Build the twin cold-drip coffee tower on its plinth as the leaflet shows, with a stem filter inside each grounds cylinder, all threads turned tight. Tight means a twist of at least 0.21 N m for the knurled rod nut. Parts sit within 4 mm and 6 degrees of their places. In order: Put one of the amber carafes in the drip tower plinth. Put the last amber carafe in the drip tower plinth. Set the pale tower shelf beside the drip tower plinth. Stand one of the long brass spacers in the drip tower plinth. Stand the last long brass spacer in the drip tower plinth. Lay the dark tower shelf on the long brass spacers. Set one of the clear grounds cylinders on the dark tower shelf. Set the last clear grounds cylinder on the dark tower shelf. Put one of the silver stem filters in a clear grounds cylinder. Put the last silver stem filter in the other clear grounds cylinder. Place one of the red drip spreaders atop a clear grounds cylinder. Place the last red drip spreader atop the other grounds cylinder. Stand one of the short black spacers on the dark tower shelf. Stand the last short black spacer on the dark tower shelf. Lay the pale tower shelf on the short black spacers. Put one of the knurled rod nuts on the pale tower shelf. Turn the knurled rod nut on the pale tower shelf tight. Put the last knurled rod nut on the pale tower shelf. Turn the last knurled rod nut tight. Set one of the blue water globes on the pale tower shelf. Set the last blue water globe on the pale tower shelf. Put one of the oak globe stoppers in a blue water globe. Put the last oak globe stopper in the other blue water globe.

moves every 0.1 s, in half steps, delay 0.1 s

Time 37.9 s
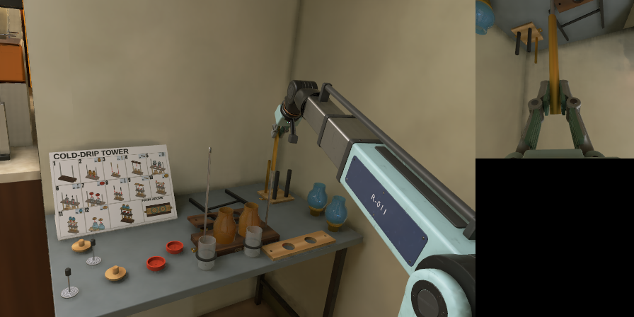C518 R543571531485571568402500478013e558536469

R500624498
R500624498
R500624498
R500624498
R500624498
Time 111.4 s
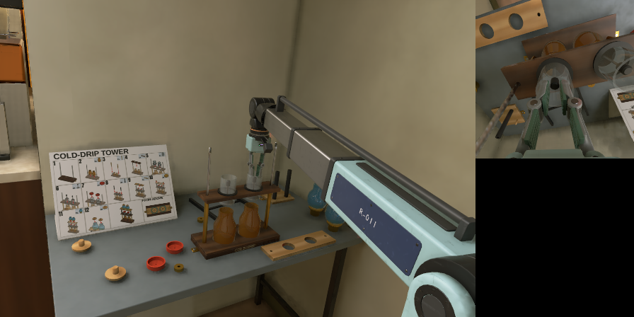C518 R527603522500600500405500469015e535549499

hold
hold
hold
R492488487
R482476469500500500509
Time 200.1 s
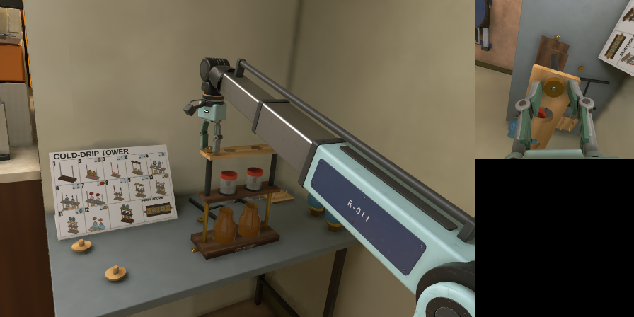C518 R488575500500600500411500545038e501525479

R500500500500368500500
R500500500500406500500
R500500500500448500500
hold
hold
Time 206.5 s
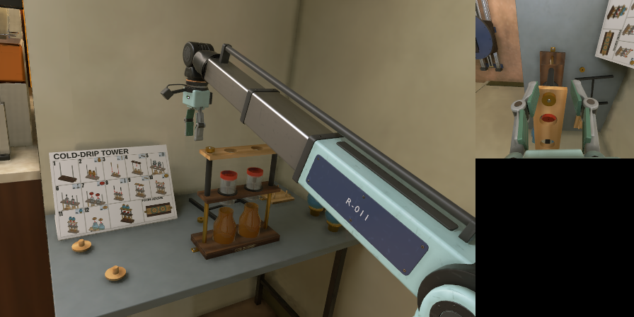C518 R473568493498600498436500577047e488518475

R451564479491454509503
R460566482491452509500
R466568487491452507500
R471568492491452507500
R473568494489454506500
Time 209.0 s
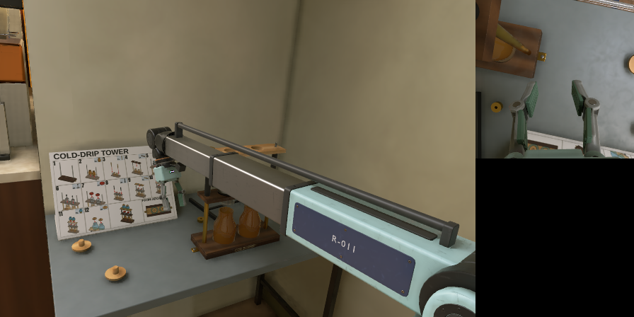C518 R463632504532590471434500425050e459579500

R518546545495452491500
R519544547495452491500
R521540550496452489500
R523538552496454489500
R524538556498452488500
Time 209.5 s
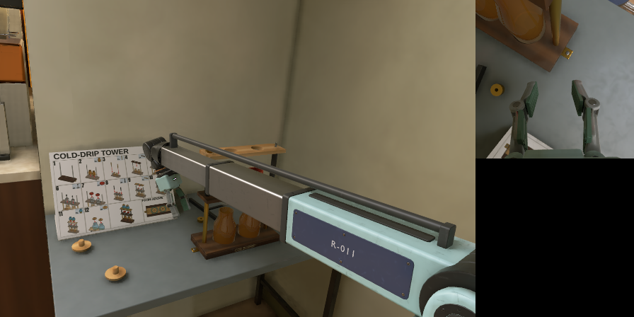C518 R466640512545587480460500408050e456587504

R526536558498452488500
R527532561498452488500
R529530565499452490500
R531530567499454490500
R532528569502454488500
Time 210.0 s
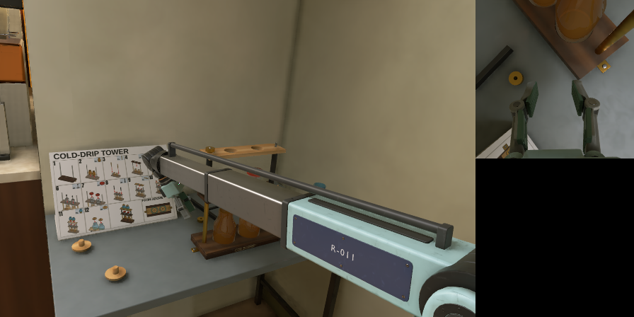C518 R472648525556582496493500400050e454596507

R534524574502452488500
R533522576502454488500
R532522571503458490500
R527522561503466492500
R517516539503476494500
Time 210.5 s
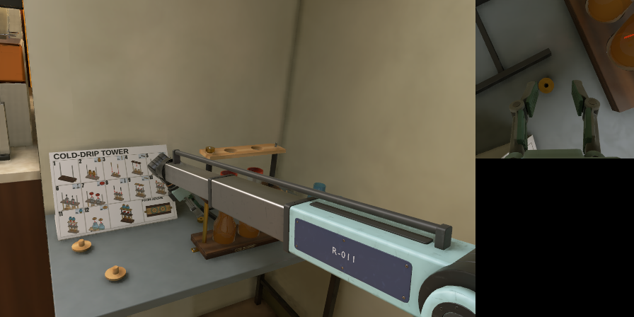C518 R479653541561577518527501404050e459605511

hold
R501502506
hold
hold
R502520500
R502538500
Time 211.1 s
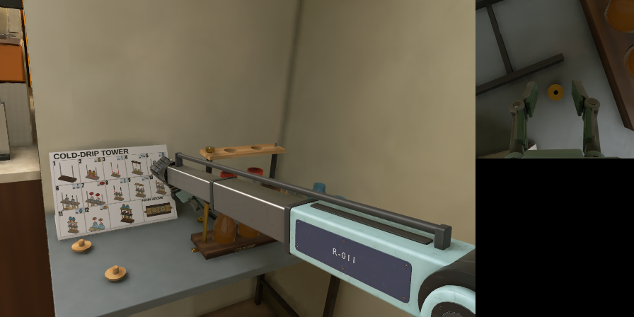C518 R480654544561576522533501406050e460607511

R502548500
R502546500
R500530498
hold
R500504500
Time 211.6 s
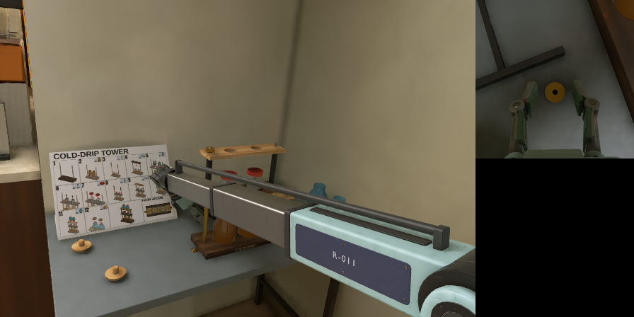C518 R480662544561576522533501405050e460614512

R500502500500500500466
hold
R500500500
hold
hold
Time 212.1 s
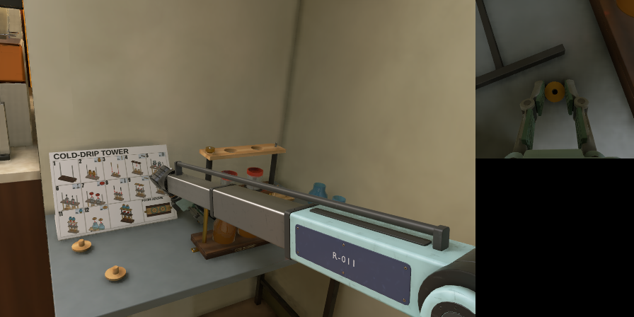C518 R480663544561576522533501405029e460614512

hold
R500478500
R498454498
R493424491
R486404484500502500500
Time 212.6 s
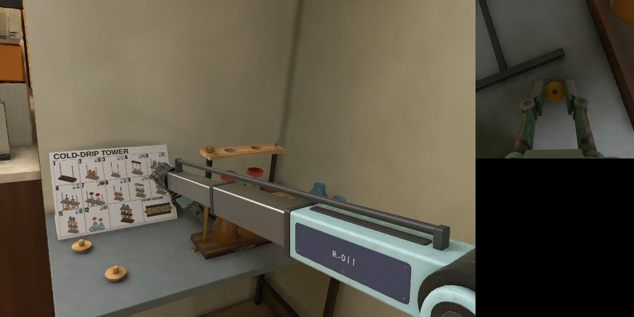C518 R480657543561576522533501405028e460609511

R483388475500504500500
R486372474500506500500
R494366473500506500500
R505360479500508500500
R517362482500508500500
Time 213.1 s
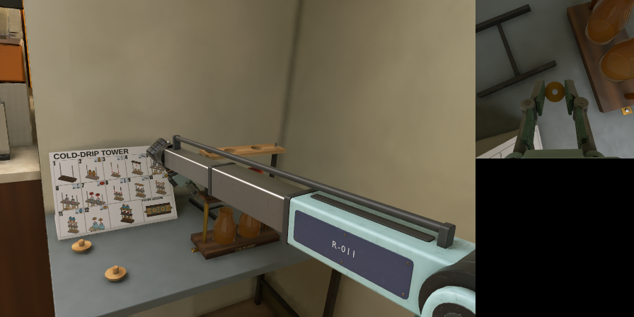C518 R478634539561577520530501405028e458590508

R528362488500508500500
R540366492498508500500
R549366497498508498500
R559372500500510498500
R568376502500510498500
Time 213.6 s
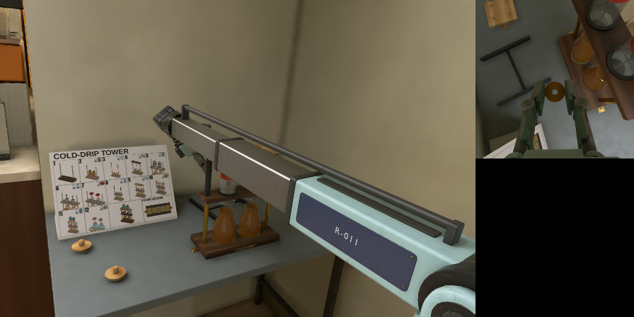C518 R485605537562577516524501403028e463564507

R578382503500510500500
R586386505500510500500
R594394506500508500500
R600402505500508498500
R609410502500508498500
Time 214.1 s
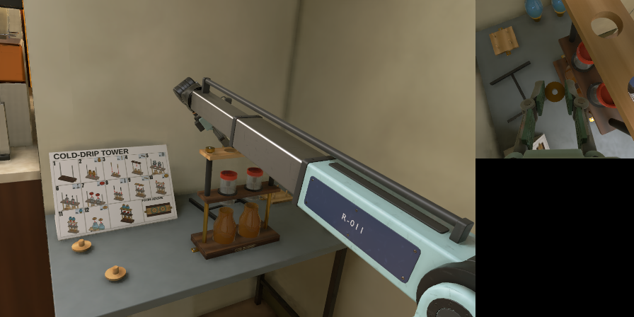C518 R502581538563577512518501402028e477542510

R617420499500510498500
R624434494500508500500
R629450489500508500500
R624472480500506500500
R613494474500506500500
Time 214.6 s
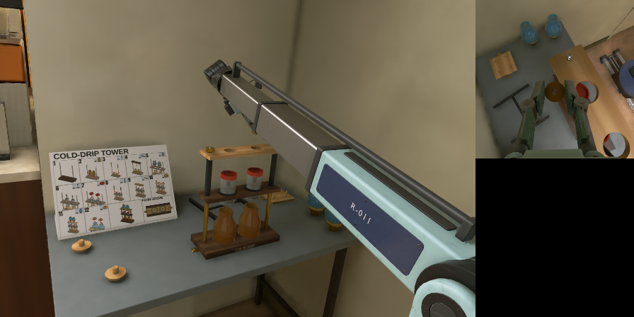C518 R530566536563577508511501401028e504527510

R589514475500506498500
R562526477
R535524485
hold
hold
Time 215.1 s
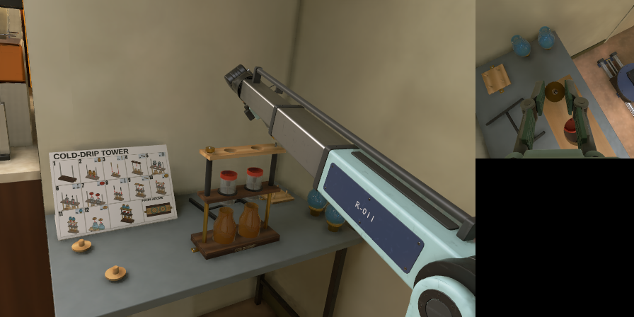C518 R542570532564576506509501400028e515530506

hold
R500500500
hold
R500502500
R502506498
R502512498
R502514498
R500514500
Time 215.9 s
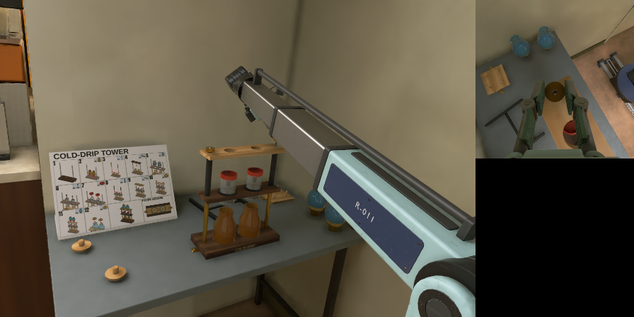C518 R543571532564576506509501400028e516532506

R500514500
R500514500
R500514500
R500512500
hold
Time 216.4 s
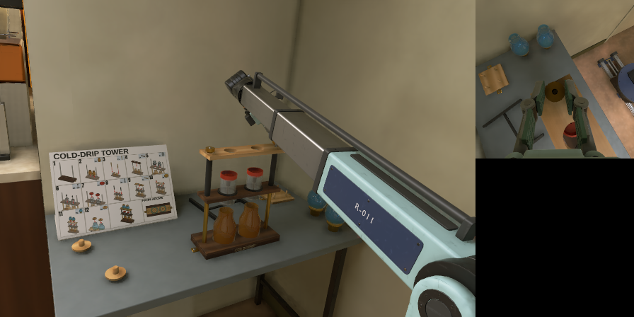C518 R543574532564576506509501400028e516535506

R500504500
hold
hold
R500502500500500500515
hold
hold
